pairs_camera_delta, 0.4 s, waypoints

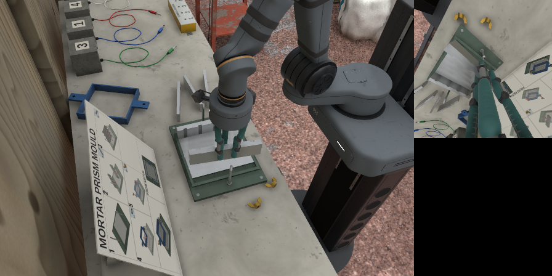R 52 36 944, -2 64 77, 20 75 -63, 28. Base. Camera 894, 1 -64 -77

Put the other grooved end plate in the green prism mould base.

position x=+6 y=+11 z=+39 rotation rx=+0.1 ry=-3.8 rz=-5.0 grip=-11 | base forward=+0 left=+0 turn_left=+0.0
